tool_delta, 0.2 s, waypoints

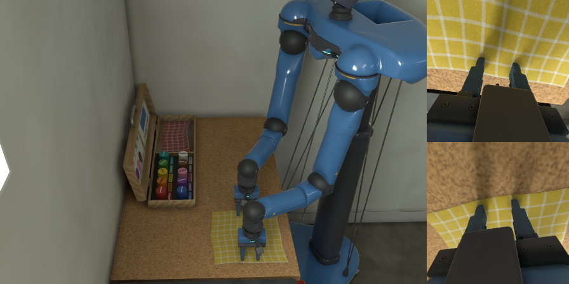R 132 1321 1293, 0 100 0, 100 0 2, 44. L 138 1321 1075, 0 100 0, 100 0 2, 44. Base. Camera 2154, 0 60 80, 100 -1 0

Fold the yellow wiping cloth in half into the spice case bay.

R500500502500501499492 L500500502500500500492 B500500500
